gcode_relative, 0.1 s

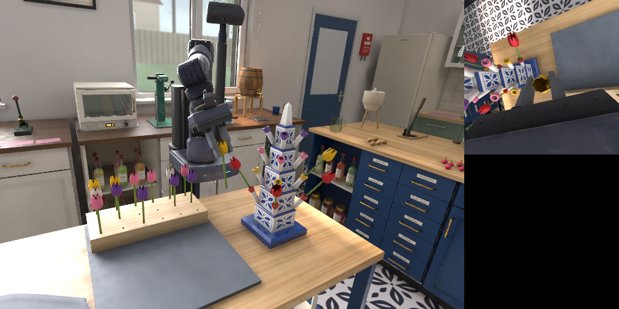R 602 -179 306, 39 25 -89, 9 -97 -23, 29. Base. Camera 1230 -529 553, -81 49 -34, 50 86 5

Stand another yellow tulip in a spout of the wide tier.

G91 G1 X19.6 Y15.5 Z9.4 A1.2 B1.0 C-0.7 S27.1
